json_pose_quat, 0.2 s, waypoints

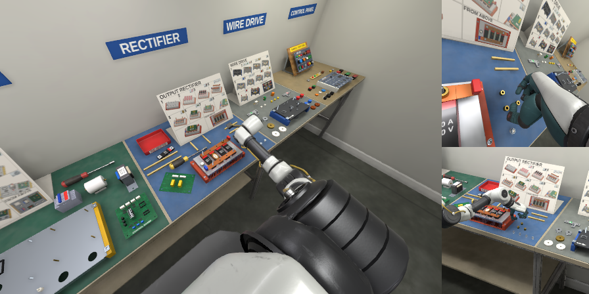R 469 -566 53, 3 -2 -100, 73 -69 4, 12, tips 18 28 106, 17 66 108, 7 43 74, -10 40 66, -21 39 59. Base. Head -39 48. Camera 51 -57 698, 52 -42 -75, -63 -77 0
{"arm": {"position": [0.469, -0.566, 0.053], "rotation": [0.018, 0.918, 0.395, 0.009], "gripper": 0.012, "thumb": [0.018, 0.028, 0.106], "index": [0.017, 0.066, 0.108], "middle": [0.007, 0.043, 0.074], "ring": [-0.010, 0.040, 0.066], "little": [-0.021, 0.039, 0.059]}, "base": [0.000, 0.000, 0.000], "head": [-0.685, 0.838]}

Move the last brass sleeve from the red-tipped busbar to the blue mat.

{"arm": {"position": [0.486, -0.512, 0.080], "rotation": [0.016, 0.921, 0.389, 0.007], "gripper": 0.011, "thumb": [0.018, 0.027, 0.106], "index": [0.017, 0.065, 0.108], "ring": [-0.010, 0.041, 0.066]}, "head": [-0.677, 0.838]}
